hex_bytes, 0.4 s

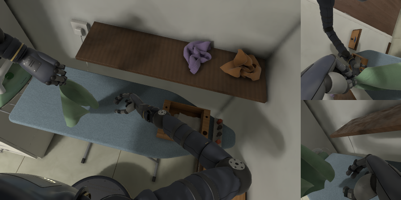R -91 790 384, -86 50 -6, -7 0 100, 26, tips 15 26 124, 24 67 125, 6 67 125, -10 41 66, -21 39 60. L -255 578 372, 32 89 33, -76 3 65, 0, tips 17 -45 124, 22 -54 127, 5 -40 121, -10 -43 56, -22 -42 51. Base. Camera 1833, 6 88 47, 100 -7 0

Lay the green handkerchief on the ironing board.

7EF80C7EE8548017CDB9D80080080080080080080080080080080080080080080081B7C680395867DA84FFF800800800800800800800800800800800800800800800800800800
